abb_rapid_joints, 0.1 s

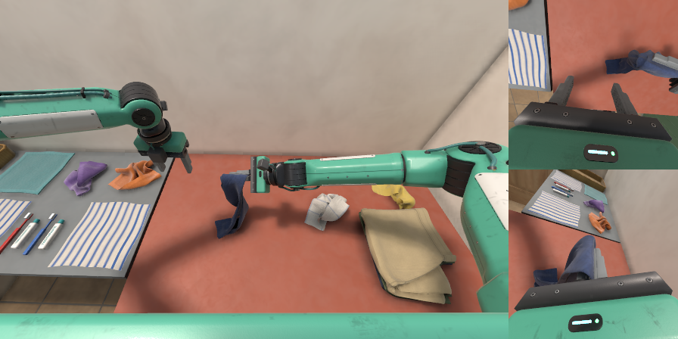R joints 77 33 -107 103 -156 0 -167, 567 68 1053, 24 91 -35, 83 -1 55, 4. L joints 105 51 -107 118 91 -78 61, 524 224 1143, 10 -2 -100, -9 -100 1, 69. Torso joints 782. Base. Head 0 48. Camera 135 1 1571, 67 0 -75, 0 -100 0
T_ROB_R: MoveAbsJ [77.4,32.7,-107.0,103.4,-155.9,0.1,-167.4], vmax, fine, tool0;
T_ROB_R: g_MoveTo 4.1;
T_ROB_L: MoveAbsJ [105.2,51.3,-106.8,118.3,91.2,-78.1,61.0], vmax, fine, tool0;
T_ROB_L: g_MoveTo 68.7;
Set_torso [781.8];
Set_base [0.0,0.0,0.0];
Set_head [-0.1,48.1];

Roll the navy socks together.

T_ROB_R: MoveAbsJ [77.6,32.8,-107.1,103.6,-155.9,0.1,-167.3], vmax, fine, tool0;
T_ROB_R: g_MoveTo 0.0;
T_ROB_L: MoveAbsJ [105.9,50.9,-107.5,115.1,92.2,-77.6,53.7], vmax, fine, tool0;
Set_torso [780.7];
Set_base [-0.1,0.1,0.0];
Set_head [-0.2,48.1];
